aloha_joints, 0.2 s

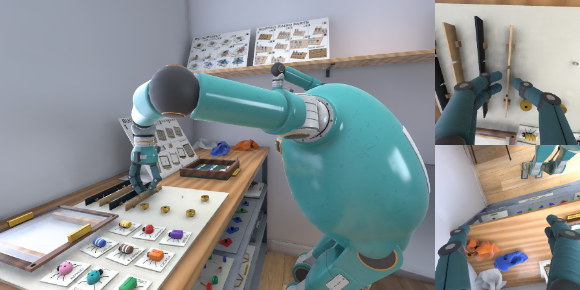R joints 137 116 -77 129 125 -110 -42, 291 -358 245, 0 0 -100, 0 100 0, 126, tips 0 -75 146, 12 74 147, -12 74 147. L joints 103 90 -84 102 -83 75 -133, 512 373 42, 9 1 -100, -98 -20 -9, 17, tips 0 17 146, 12 -17 147, -12 -17 147. Torso joints 413. Base. Camera -43 822 299, 51 -84 -17, -86 -52 -3
[1.793, 1.568, -1.461, 1.780, -1.457, 1.314, -2.326, 0.13, 0.000, 0.017, 0.146, 0.012, -0.017, 0.147, -0.012, -0.017, 0.147, 2.386, 2.032, -1.341, 2.249, 2.186, -1.917, -0.738, 1.00, 0.000, -0.075, 0.146, 0.012, 0.074, 0.147, -0.012, 0.074, 0.147, 0.413, 0.000, 0.000, 0.000]

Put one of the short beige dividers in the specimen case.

[1.769, 1.567, -1.467, 1.780, -1.470, 1.287, -2.329, 0.06, 0.000, 0.012, 0.146, 0.012, -0.012, 0.147, -0.012, -0.012, 0.147, 2.386, 2.032, -1.341, 2.249, 2.186, -1.917, -0.738, 1.00, 0.000, -0.075, 0.146, 0.012, 0.074, 0.147, -0.012, 0.074, 0.147, 0.413, 0.000, 0.000, 0.000]
